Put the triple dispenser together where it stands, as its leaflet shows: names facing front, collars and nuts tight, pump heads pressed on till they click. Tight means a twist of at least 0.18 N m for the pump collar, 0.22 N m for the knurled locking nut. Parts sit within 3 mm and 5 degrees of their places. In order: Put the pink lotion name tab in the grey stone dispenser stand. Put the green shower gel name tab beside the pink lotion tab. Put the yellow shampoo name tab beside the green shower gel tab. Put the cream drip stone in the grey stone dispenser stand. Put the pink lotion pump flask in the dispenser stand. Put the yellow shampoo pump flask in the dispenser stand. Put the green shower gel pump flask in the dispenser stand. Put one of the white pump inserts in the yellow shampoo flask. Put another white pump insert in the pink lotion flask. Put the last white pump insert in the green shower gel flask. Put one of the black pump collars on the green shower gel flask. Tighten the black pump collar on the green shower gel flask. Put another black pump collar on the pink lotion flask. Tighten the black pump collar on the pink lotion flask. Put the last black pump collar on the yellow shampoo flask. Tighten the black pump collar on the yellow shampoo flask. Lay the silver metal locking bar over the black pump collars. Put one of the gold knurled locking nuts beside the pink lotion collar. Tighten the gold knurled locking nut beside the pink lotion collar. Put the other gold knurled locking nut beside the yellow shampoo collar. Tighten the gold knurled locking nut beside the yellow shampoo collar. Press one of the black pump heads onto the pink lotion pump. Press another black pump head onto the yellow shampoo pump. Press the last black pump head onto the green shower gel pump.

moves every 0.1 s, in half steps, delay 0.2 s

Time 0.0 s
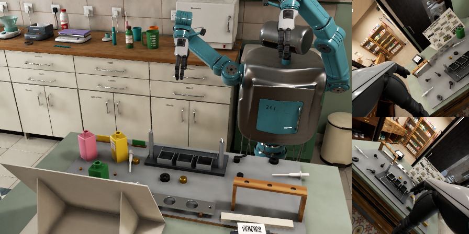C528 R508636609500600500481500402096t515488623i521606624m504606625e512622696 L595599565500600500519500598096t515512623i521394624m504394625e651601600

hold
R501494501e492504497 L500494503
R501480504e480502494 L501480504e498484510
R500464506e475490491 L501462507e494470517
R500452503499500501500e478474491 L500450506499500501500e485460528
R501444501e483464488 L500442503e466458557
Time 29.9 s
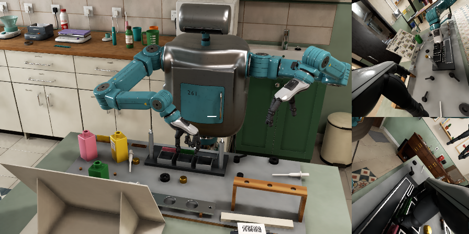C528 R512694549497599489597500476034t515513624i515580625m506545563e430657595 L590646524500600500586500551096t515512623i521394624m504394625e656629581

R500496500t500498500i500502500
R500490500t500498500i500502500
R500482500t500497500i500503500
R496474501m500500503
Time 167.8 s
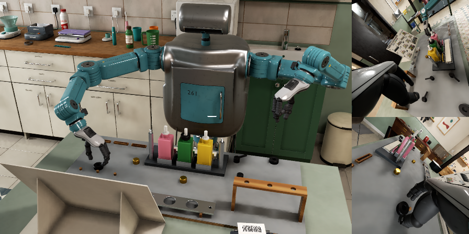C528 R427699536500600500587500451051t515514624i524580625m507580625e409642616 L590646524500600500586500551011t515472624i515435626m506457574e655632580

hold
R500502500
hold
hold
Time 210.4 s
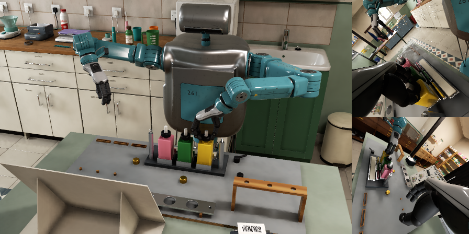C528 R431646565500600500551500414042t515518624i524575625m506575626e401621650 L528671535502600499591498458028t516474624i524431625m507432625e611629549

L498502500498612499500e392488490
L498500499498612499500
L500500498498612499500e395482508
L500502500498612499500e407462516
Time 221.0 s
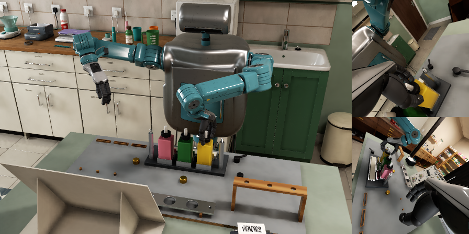C528 R431646565500600500551500414042t515518624i524575625m506575626e401621650 L527673535498600499446498416044t518482625i524424625m506424625e572621550

hold
R506504492500502500500t500497500i500503500m500504500 L500496500t499500500
R515512480500504500500t500491500i500509500m500509500 L500488500
R529522462500510500500t500488500i500512500m500512500 L500476500e498476507
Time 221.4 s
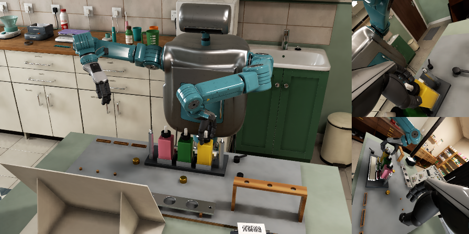C528 R432646564500600500550500414044t515518624i524576625m506576626e401620650 L527672535498600498446498416043t515482625i524424625m506424625e572620550

R542532446500516500500 L502468500500498500500e496464509
R554540430500520500500i500505500 L506462499500492500500e502462510
R562546420500522500500 L514462497500484500500e516468506
R567550415498524500500 L528466495500468500500e536476497
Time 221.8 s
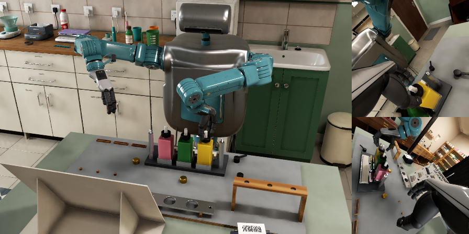C528 R440653553500600501541501409066t515506624i524588626m506588626e403616640 L528666535498600498448498415043t515482624i524424625m506424625e572614552

R566550413498524500500 L540474494502454500500e558482493
R566548413498524500500 L549480491502440500500e576486491
R566548413498524500500 L555484490502432500500e594486497
R566548413498524499500 L559484489500430500500e599488499
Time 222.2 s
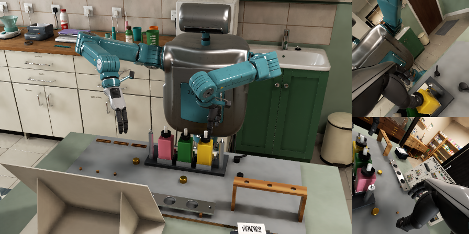C528 R455663535500600501525501403068t515506624i524588626m506588626e411610620 L536660533499600498478498402043t515482624i524424625m506424625e583610551

R565550415498524500500 L560486491500430500500e601486509
R565550415498524500500 L558486491502428501500e602496513
R566548413498524500500 L557486489502428501500e606506520
R566548411498524500500 L559486489502430500500e603514525
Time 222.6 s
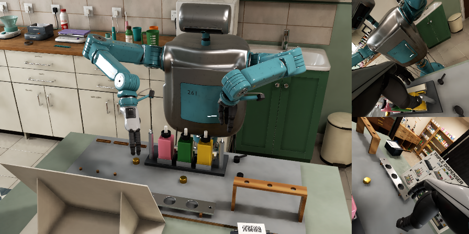C528 R469674517500600501507501400068t515506624i524588626m506588626e425610599 L548657531500600498531498405043t515482624i524424625m506424625e605607552

R566548411496524501500 L559484489502430500500e597514531
R566550413496524501500 L557486489502428500500
R564546413496524501500 L557486489500428500500
R558540421496520501500 L560486491500430500500
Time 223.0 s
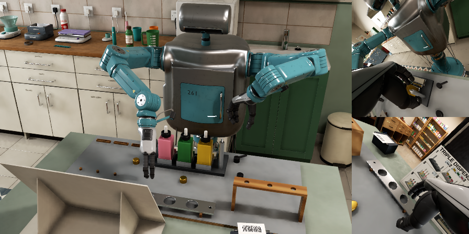C528 R484685498500600501490501401068t515506624i524588626m506588626e447618583 L561653529501600499575499434043t515482624i524424625m506424625e627610559

R549534434496518501500 L560484491500430502500e576506557
R535524452498514500500 L558486491500430502500e569504561
R520514472498508500500 L558486491500430500500e563510560
R507506488 L558486491500428500500e556516558
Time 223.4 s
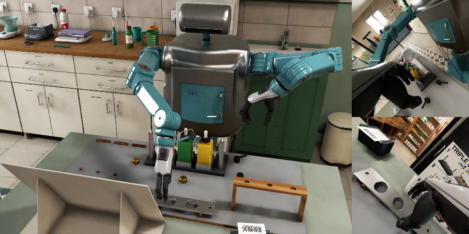C528 R495692485501600501477501403068t515506624i524588626m506588626e472632575 L574650527500600499598500481043t515482624i524424625m506424625e643611572

R501502496 L555486490500430500500e548522552
L549486491500436502500e540532541
L544488493500446502500
L531492494502462500500
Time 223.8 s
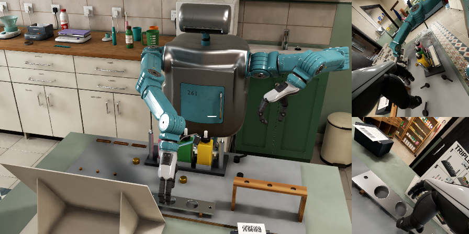C528 R496693483500600500476500403068t515506624i524588626m506588626e476635575 L585647525500600499595500532043t515482624i524424625m506424625e654616583

L520494497502476500500
L510498498500488500500
L502500500
hold
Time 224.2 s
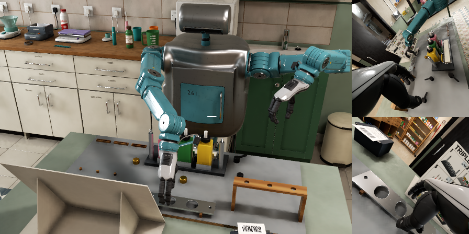C528 R496693483500600500476500403068t515506624i524588626m506588626e476635575 L590646524499600500586500551043t515482624i524424625m506424625e657619586

hold
R500506500 L500500500
R502514500
R502526500500502502500e513528501
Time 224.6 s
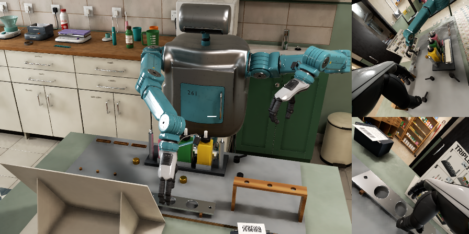C528 R496694483500600500476500403068t515506624i524588626m506588626e476635575 L590646524500600500586500551043t515482624i524424625m506424625e657619586

R502532500e515536502
R500528500
R502518500
R502510500
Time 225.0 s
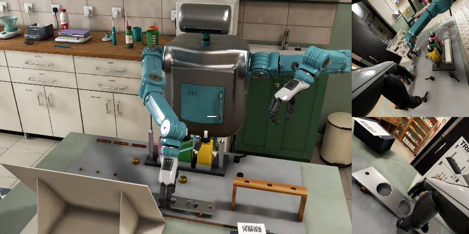C528 R496699483500600500475500403068t515506624i524588626m506588626e478641576 L590646524500600500586500551043t515482624i524424625m506424625e657619586

hold
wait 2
Rt500507500i500495500m500494500
R500502500t500512500i500490500m500489500
Ri500489500m500489500
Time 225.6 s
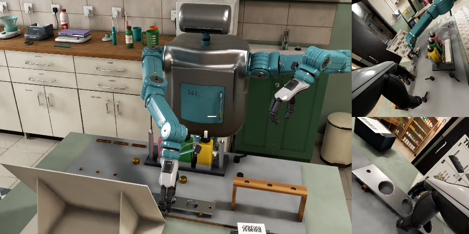C528 R496701483500600500475500403067t515506624i524588626m506588626e479642576 L590646524500600500586500551043t515482624i524424625m506424625e657619586

Rt500504500i500495500m500494500
Rt501500500i500500499m500499499
Rt501514498i499494499m500493498
Rt502528494i499487498m500486496
Rt503537490i498482497m499482494
R500496500
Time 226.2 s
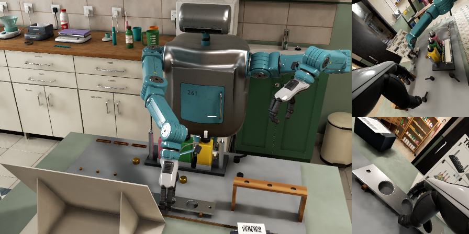C528 R496701483500600500475500403049t515515624i524579625m507579625e479642576 L590646524500600500586500551043t515482624i524424625m506424625e657619586

R498492500t503537490i498481497m499480495
R498484500t503535490i499482497m500481495e489498499
R501476504t503532492i499484498m500483496e481494497
R503458512502500500500t502528494i499487498m500486496e463480499
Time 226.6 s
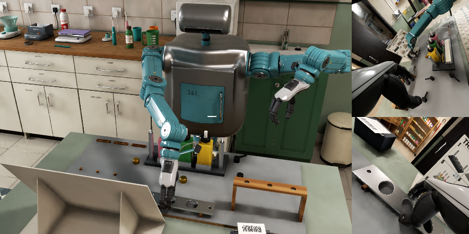C528 R496699483500600500475500403048t515515624i523578625m506578625e478641576 L590646524500600500586500551043t515482624i524424625m506424625e657619586

R505438521t501523495i499489498m499488497
R508420533t501520497i499491499m500489498e439460503
R511408543t501517497i500492499m500491498
R512398548t501516498
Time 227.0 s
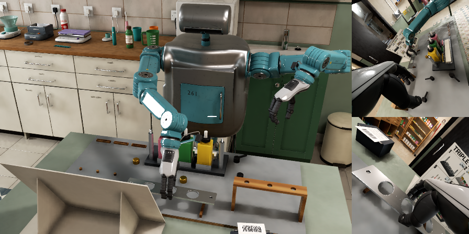C528 R497687488500600500475500403049t515515624i524578625m506578626e467635576 L590646524500600500586500551043t515482624i524424625m506424625e657619586

R515396552t501517498
R517404558t501522496i499490498m499489497
R517416566t502525495i499489498m499487497
R520440579t502527494e463460518
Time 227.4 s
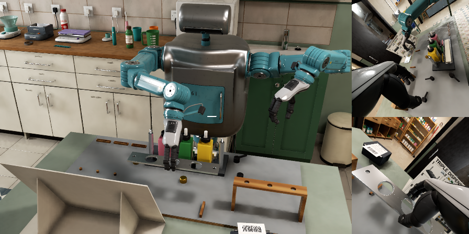C528 R500666499500600500475499403049t515514624i524578625m507578626e457624578 L590646524500600500586500551043t515482624i524424625m506424625e657619586

R523462591t502528494i499488498m500486496e460468521
R528488602e465480517
R530506608t502526494e470490514
R526522603e476490512
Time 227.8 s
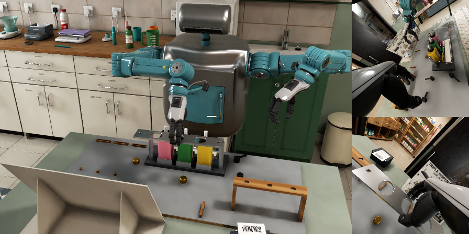C528 R505657518500600499475499403048t515515624i524578625m507578626e449617582 L590646524499600500586500551043t515482624i524424625m506424625e657619586

R523530589e482488511
R517530566t502525495i499489498m499487496
R511530545
R506524523t502523496m499488497
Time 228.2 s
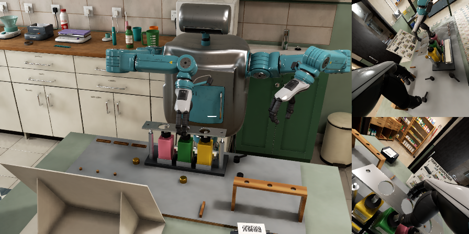C528 R509662536500600499475499403048t515515624i524578625m507578626e445616584 L590646524500600500586500551043t515482624i524424625m506424625e657619586

R502516508i499490499
hold
R502502500502500500500
hold
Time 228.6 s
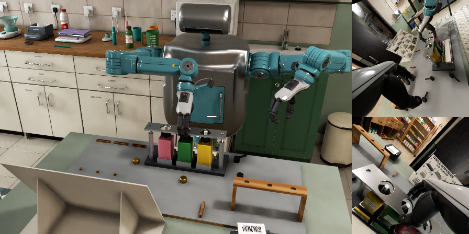C528 R510666539500600500475500403049t515514624i524578625m506578625e445617584 L590646524500600500586500551043t515482624i524424625m506424625e657619586

hold
hold
R500506500500498498500
R500512502498498499500
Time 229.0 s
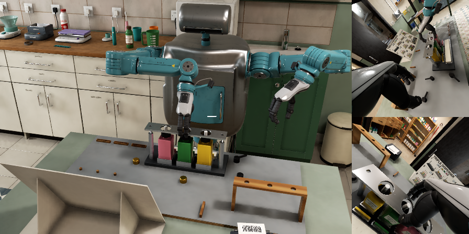C528 R510666539500600501475500403049t515514624i524578625m506578625e445618584 L590646524500600500586500551043t515482624i524424625m506424625e657619586

R499514502
R500510500
R500506500500500498500
hold
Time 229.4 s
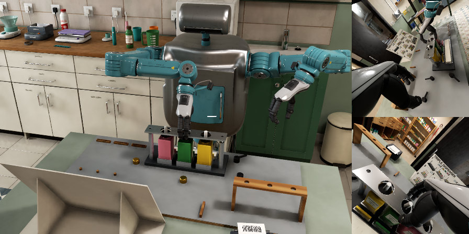C528 R510669539500600499476500403049t515514624i524578625m506578625e444619584 L590646524500600500586500551043t515482624i524424625m506424625e657619586

hold
hold
hold
R500504500
R500510500
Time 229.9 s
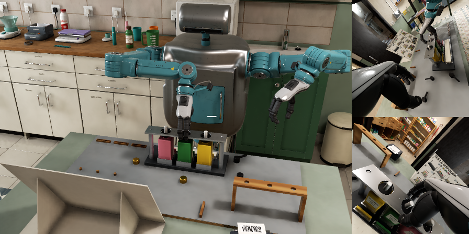C528 R510669539501600499476500403049t515514624i524578625m506578625e444620584 L590646524500600500586500551043t515482624i524424625m506424625e657619586

R500514500
R500512500
R500508500
hold
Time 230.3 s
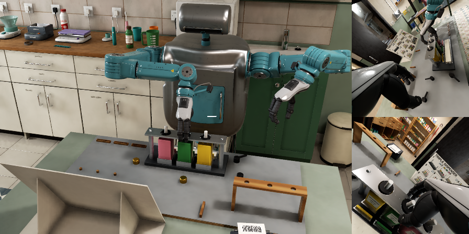C528 R510672539501600499476500403049t515514624i524578625m506578625e444621583 L590646524500600500586500551043t515482624i524424625m506424625e657619586

hold
R500502500t500518497i499492499m500491498
Rt500506500i500497500m500497500
Rt500499500i500501500m500501500
Rt500499500i500501500m500501500
R500498502t500499500i500502500m500502500
R500494500t500498500i500502500m500502500
R500486500t500495500i500506500m500505500
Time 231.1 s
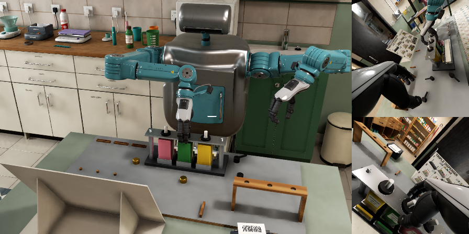C528 R510672539501600499476500403053t515512624i524580625m506580626e444621583 L590646524500600500586500551043t515482624i524424625m506424625e657619586

R498478500m500505500
R492472500500498500500t500497500i500503500
R480470501500496500500
R454470506500490500500t500501500e456480530
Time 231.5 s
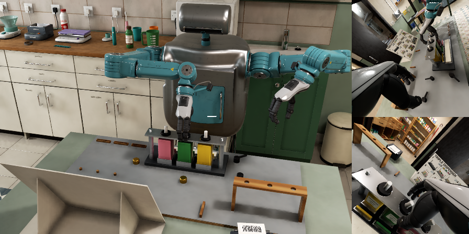C528 R509668539501600499476500403063t515508624i524585626m507585626e443620584 L590646524500600500586500551043t515482624i524424625m506424625e657619586

R430470510500486500500t500501500
R406474514500482500500
R390482514500478502500
R386496515502476501500
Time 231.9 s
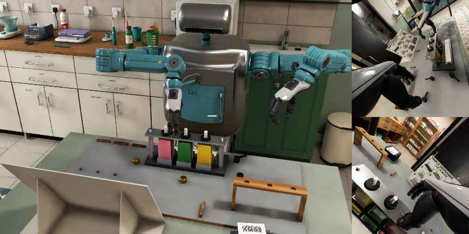C528 R495662541501600499486499401062t515508624i524585626m507585626e429617593 L590646524499600500586500551043t515482624i524424625m506424625e657618586

R392510515502476500500
R410536511500476500500
R430562508500476502500e453538566
R450590507500476502500e466542552
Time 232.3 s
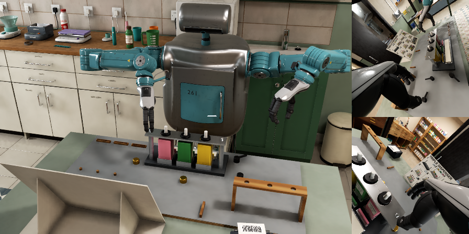C528 R473664544501600499504499400062t515508624i524585626m507585626e411625612 L590646524499600500586500551043t515482624i524424625m506424625e657618586

R466604505500478500500
R476604504500480500500
R483590504500482500500
R486564503500488500500
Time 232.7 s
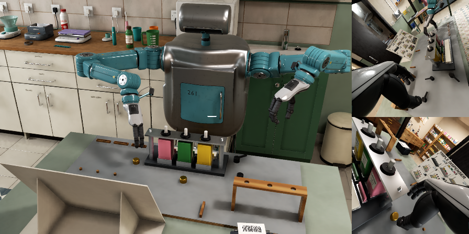C528 R464685545500600500521500402062t515508624i524585626m507585626e406634620 L590646524500600500586500551043t515482624i524424625m506424625e657619586

R492538502500494500500
R496518501
hold
hold
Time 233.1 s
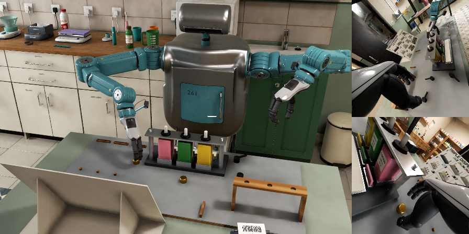C528 R462694545500600500527500404062t515508624i524585626m507585626e405639622 L590646524500600500586500551043t515482624i524424625m506424625e657619586

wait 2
R500500500t500505500i500495500m500494500
R500502500t500511500i500489500m500489500
Rt500508500i499496500m500496499
Rt500499500i500499500m500498500
Rt500502500i500497500m500497500
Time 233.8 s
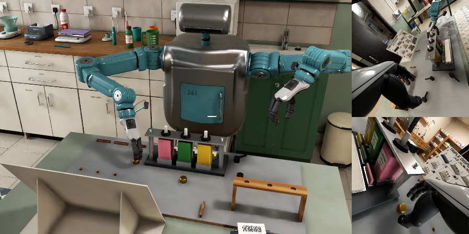C528 R462695545500600500527500404046t515516625i524578626m506577626e405639622 L590646524500600500586500551043t515482624i524424625m506424625e657619586

Rt501508499i500494499m500495499
R500506500t502523495i499488498m500489497
R500512498t500501500i500499500m500499500
R499524496
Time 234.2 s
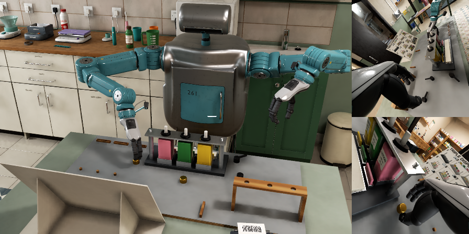C528 R462695545500600500527500404032t516525623i524572625m506572624e405639622 L590646524500600500586500551043t515482624i524424625m506424625e657619586

R499532496
R499528496
R500518498
R500508500
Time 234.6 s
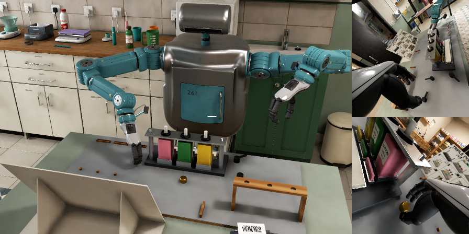C528 R462701544500600500527500404039t515520624i524574625m506574625e406641621 L590646524500600500586500551043t515482624i524424625m506424625e657619586

hold
R500502500500498500500
hold
R500500500
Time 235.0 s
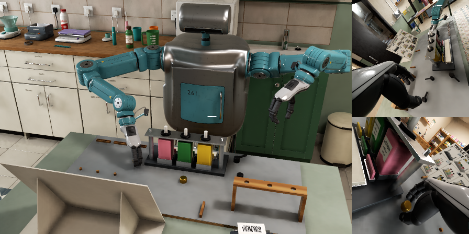C528 R462702544500600500527500404040t515520624i524574625m506574625e406642621 L590646524500600500586500551043t515482624i524424625m506424625e657619586

Rt500502500i500497500m500497500
R500500500t500508500i500492500m500492500
R500502500t500512500i500488500m500488500
Rt500511500i500490500m500490500e500494498
Rt500504499i500498499m500498499
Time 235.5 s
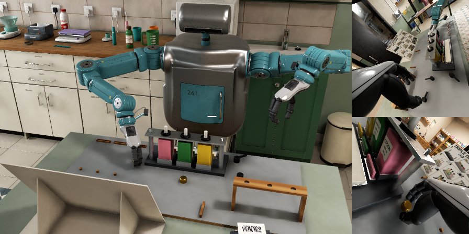C528 R462702544500600500528500404030t515524624i524569625m506569625e406642621 L590646524500600500586500551043t515482624i524424625m506424625e657619586

Rt501508497i499498498m500498498
Rt501514495i499495498m500496497
Ri499494498m499494498
R500498500i499492498m499493498
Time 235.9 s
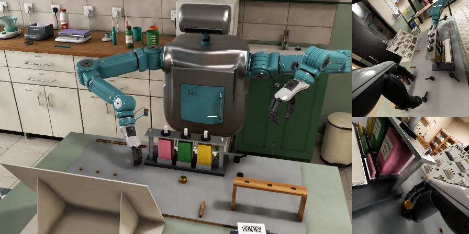C528 R462702544500600500528500404020t515530624i524565625m507564625e406641621 L590646524500600500586500551043t515482624i524424625m506424625e657619586

R500492500
R501482498500498500500
R503460495500492500500
R506434490498482500500
